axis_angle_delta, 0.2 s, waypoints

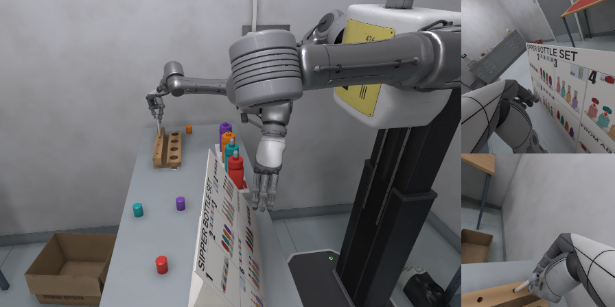R 730 -521 161, 0 0 -100, 76 -64 0, 3, tips 16 35 135, 17 62 136, 7 48 70, -11 45 63. L 414 139 209, 0 0 -100, -35 -94 0, 104, tips 9 10 133, 25 -112 135, 6 -113 135, -11 -113 131. Base. Camera 594 745 696, -13 -85 -51, -99 15 1

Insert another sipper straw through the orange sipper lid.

right position: 0.0 0.0 1.4; rotation: 0.32 0.95 -0.05 0.3; gripper: 0.0; thumb: 0.1 0.8 -0.2; index: 0.1 -0.9 -0.3; middle: 0.0 0.0 -0.1; ring: 0.0 0.1 -0.1
left position: 0.0 0.0 0.0; rotation: -1.00 0.00 0.00 0.1; thumb: 0.0 0.0 0.0; middle: 0.0 0.0 0.0; ring: 0.0 0.0 0.0
base: 0.0 0.0 0.0
